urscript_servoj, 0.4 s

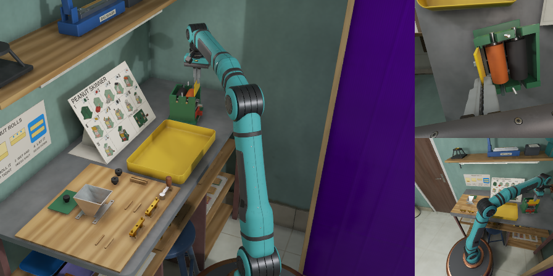R joints -21 19 70 0 91 30, 793 281 196, 0 0 -100, 16 99 0, 3. Base. Camera -1182 163 1146, 84 3 -54, 5 -100 2
servoj([-0.3675, 0.3249, 1.2269, -0.0042, 1.5838, 0.5249])
rq_move(249)
set_base([0.000, 0.000, 0.0000])

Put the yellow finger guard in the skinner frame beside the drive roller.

servoj([-0.3681, 0.3238, 1.2459, -0.0045, 1.5658, 0.5255])
rq_move(255)
